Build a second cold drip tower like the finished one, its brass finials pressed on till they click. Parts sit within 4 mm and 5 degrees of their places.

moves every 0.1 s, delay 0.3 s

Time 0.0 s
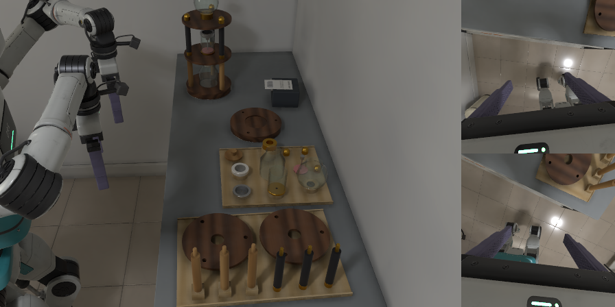C539 R421676448500600500532500405128e419620374 L415679520500600500532500405128e359624569

hold
R500497500 L500497500
R500490500e500491500 L500490500e500491500
R500482500e500482500 L500482500e500482500
R500477500e500478500 L500477500e500478500
R500477500e500478500 L500477500e500478499
R500479500e500479500 L500479500e500479500
R500484500e501481499 L500484500e500481501
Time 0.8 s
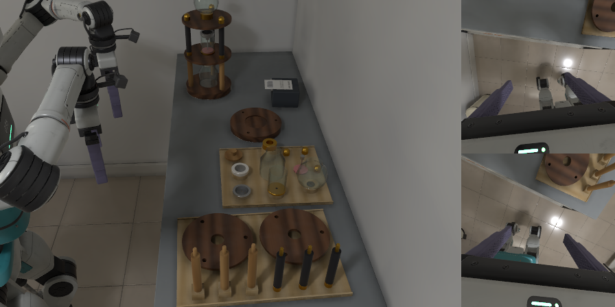C539 R421670448500600500532500405128e419616374 L415673520500600500532500405128e359620569

R500493500e501489499 Le500489501
L500499500
hold
hold
hold
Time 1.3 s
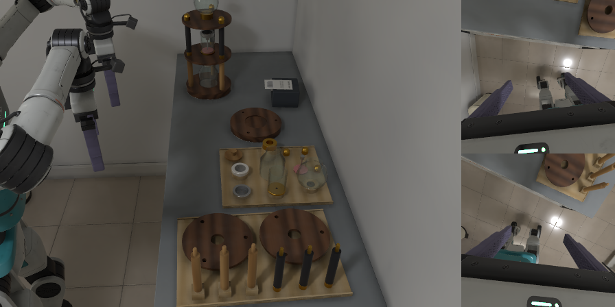C539 R421662448500600500532500405128e419606374 L415665520500600500532500405128e359610569

hold
B500500506
B500500517
B500500530
L499500501 B500500542
R500500501 L499500501 B500500552
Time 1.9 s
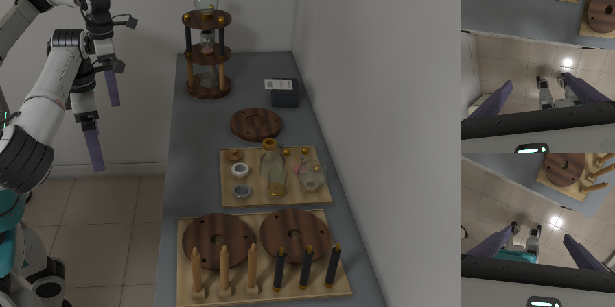C539 R421662448500600500532500405128e419606374 L414665520500600500532500405128e359610569

B500500561
R500500501 L500500501 B500500568
B500500573
B500500574
R499499500 L499500500 B500500574
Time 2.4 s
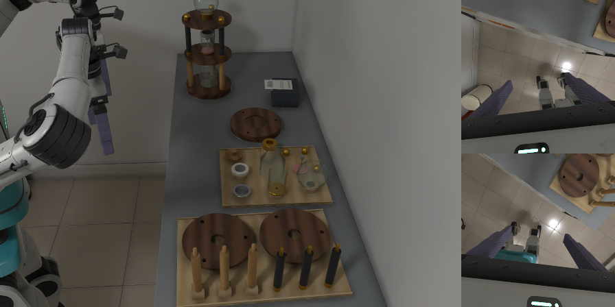C539 R420662464500600500548500412128e431606391 L401665534500600500548500412128e338610573

B500500572
B500500567
B500500559
B500500550
B500500540
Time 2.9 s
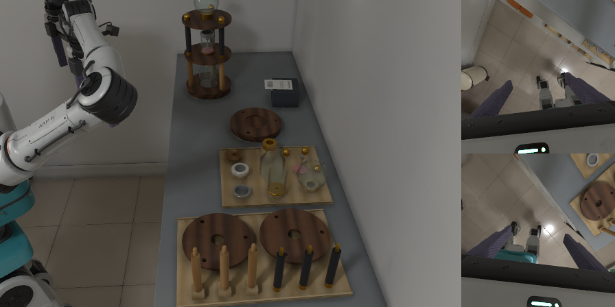C539 R413662490500600500570500429128e444606423 L375665552500600500571500429128e304610571

R501500499 L501500500 B500500529
B500500516
L502500499 B502500505
B509500499
B520500499
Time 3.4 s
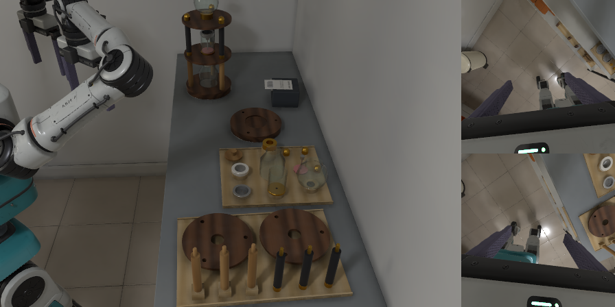C539 R405661504500600500582500443128e448606444 L357665559500600500582500443128e283610565

B532500500
B542500500
B550500500
R501501500 B556500500
B561500500
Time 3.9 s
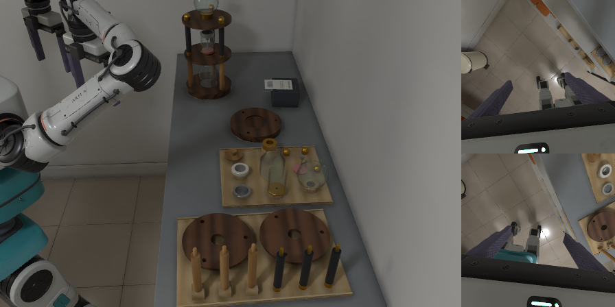C539 R409661511500600500582500443128e452606451 L361665565500600500583500444128e287610571

B564500500
B565500500
B564500500
B561500500
B556500500
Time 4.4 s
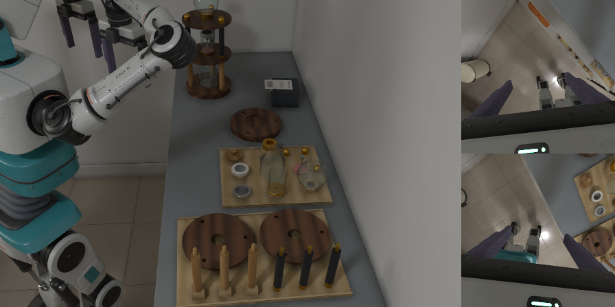C539 R427662537500600500582500443128e470606477 L379665591500600500583500443128e305610597

B549500500
B540500500
B530500500
B520500500
B509500500
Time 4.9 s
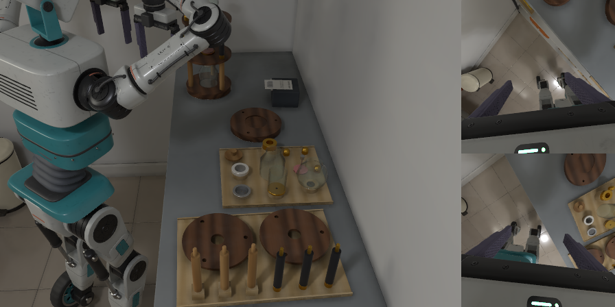C539 R446662564500600500582500443128e489606504 L398665618500600500583500443128e324610624

L499499499 B501500497
B499500490
B500500481
B500500472
B500500464
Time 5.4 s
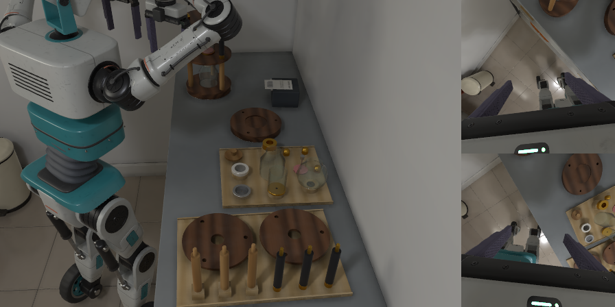C539 R451662572500600500582500443128e494606511 L403665626500600500582500443128e329610632

L501500499 B500500457
B501500450
R501500499 L501500500 B501500443
B500500437
B500500432
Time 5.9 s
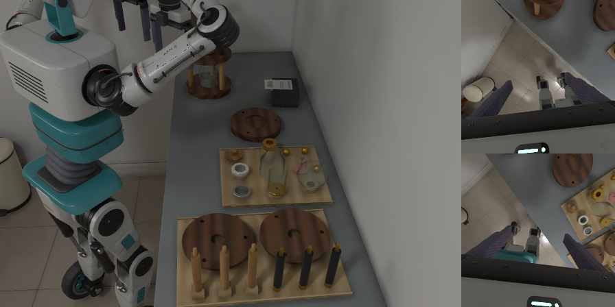C539 R456662562500600500575500434128e492606497 L415665621500600500575500434128e342610636

B500500428
B500500424
B500500421
L500500499 B500500420
B500500419
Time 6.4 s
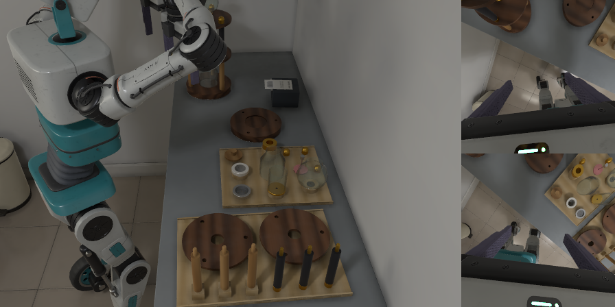C539 R464662540500600500557500418128e483606468 L439665608500600500557500418128e372610640

B500500419
B500500421
B500500423
B500500425
B500500429
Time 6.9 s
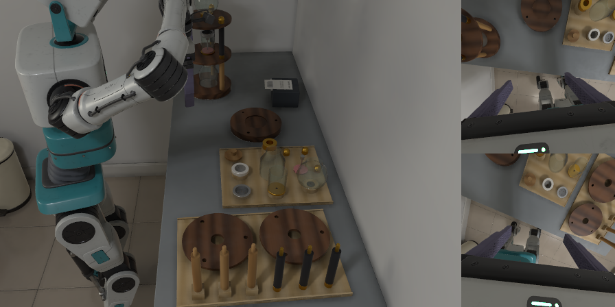C539 R467662512500600500529500404128e463606437 L463665584500600500529500404128e409610635

B500500434
B500500439
B500500445
B500500452
L500500501 B500500460
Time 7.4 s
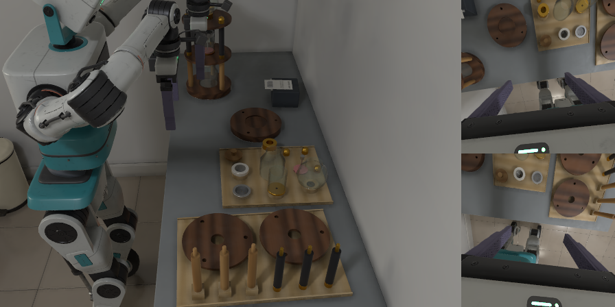C539 R461662486500600500501500400128e436606416 L477665556500600500501500400128e440610620

B500500467
R501500501 B500500475
B500500484
R500500501 L500500501 B500500493
R500500501
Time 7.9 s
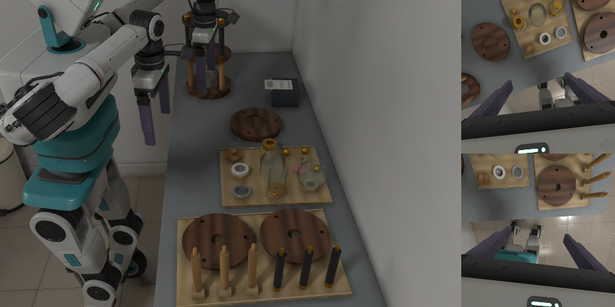C539 R454662471500600500484500401128e417606407 L482665538500600500484500401128e457610607

hold
hold
hold
R503503493499502499460 L495500506500500501500
R507506485499505498460 L488499514501500503500
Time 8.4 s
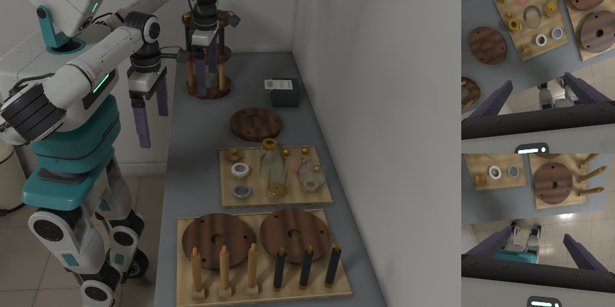C539 R453662469500600500481500402128e414606406 L483665535500600500481500402128e459610605

R512511473498510496460 L479499525501500506500
R517516462497514495500 L471499534502500508500
R520519456496515494460 L466499539502500509500
R521520453495516494460e485512485 L464499541502500510500e482509532
R521520452495517494473e486511487 L465500541502500510500e480509531
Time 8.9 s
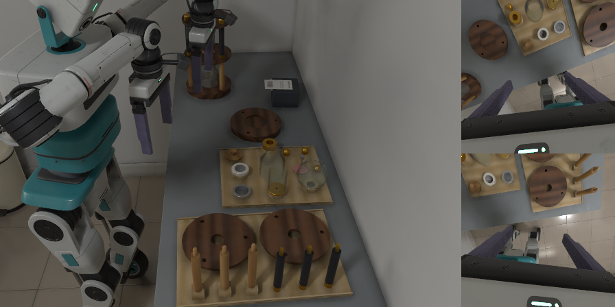C539 R456664463503600498473499404111e412609402 L478665541495600501481500402128e457612610

R521519452495517493500e487512487 L468500537502500509500
R521520452495517493500 L476500528502500507500
R521520452495516493500 L484500518502500505500
R521520451495516494500 L492500509
R520520452495517493500 L497500503501500502500
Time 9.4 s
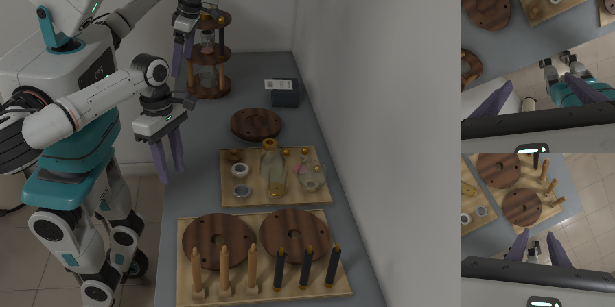C539 R467675437512599488444497417044e405616394 L459664562479598503481499402128e447618628

R518518458495516493500 L500500500
R516515465496514494500
R511515477497508496500e501504499
R505515487499503499500
R502508495
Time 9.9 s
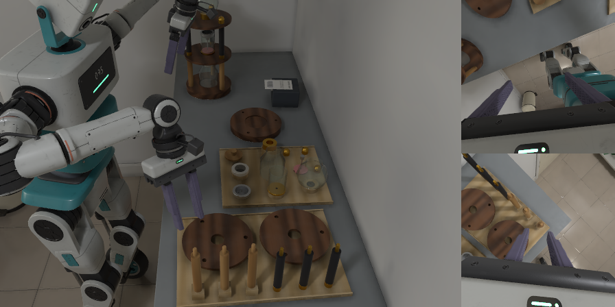C539 R478686412518595475421499439044e402624389 L455664567474597505481500402128e445620631

hold
hold
R500500501
hold
hold
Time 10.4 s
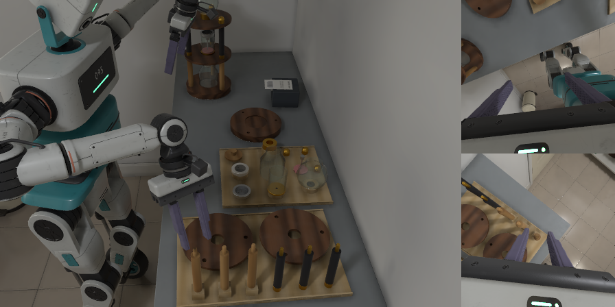C539 R481692405518594472417500445044e402626389 L455664567474597505481500402128e445620631

R500506500
R500514500
R499523500
R499529500
R499531500499500499500
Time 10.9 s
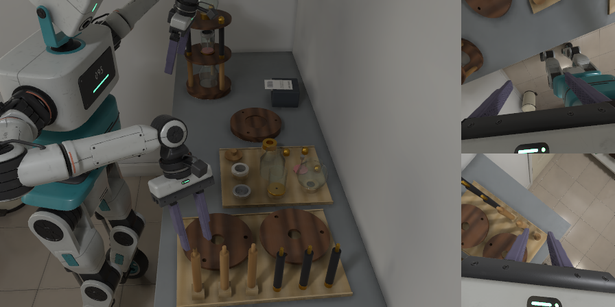C539 R481694405519594472417500445044e402626389 L455664567474597505481500402128e445620631

R500532500
R500532500
R500532500e504507500
R500530500
R500527500
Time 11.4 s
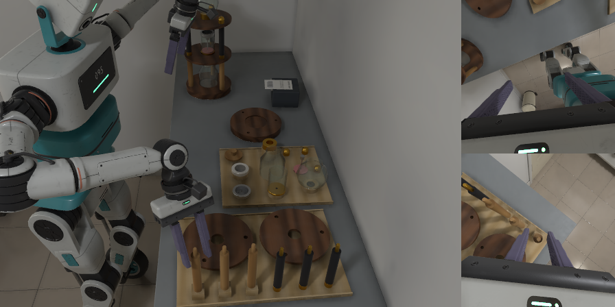C539 R481710405519594471416500445044e404631388 L455664567474597505481500402128e445620631

R500521500
R499515500
R500508500
hold
hold
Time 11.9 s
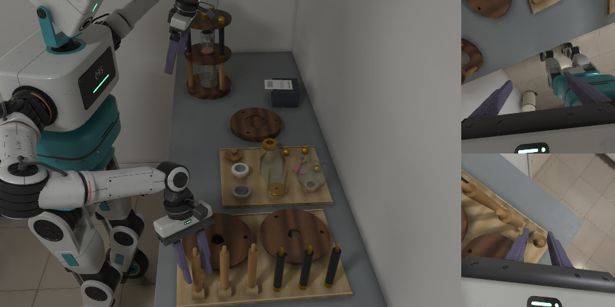C539 R481724405519594471417500445044e407636388 L455664567474597505481500402128e445620631

R500500500500500500470
hold
hold
hold
hold
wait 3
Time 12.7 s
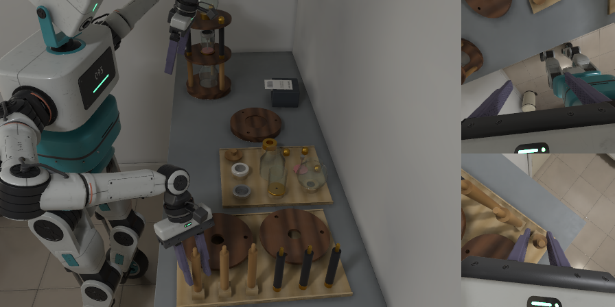C539 R481726405519594471417500445028e407637388 L455664567474597505481500402128e445620631

R500498500500500500492
R500493500
R500486500
R500479500
R500473500
R500465500
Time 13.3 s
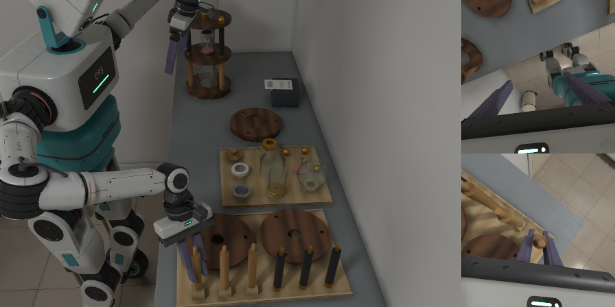C539 R481724405519594471417500445021e407636388 L455664567474597505481500402128e445620631

R499459500e494484501
R500457500
R500461500
R500471500
R500480500
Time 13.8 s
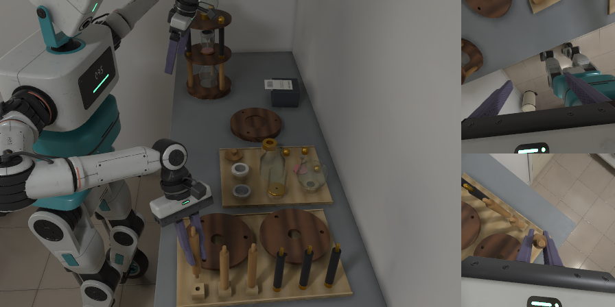C539 R481705404520594471417500445021e403631388 L455664567474597505481500402128e445620631

R500490500
hold
hold
hold
B500500502
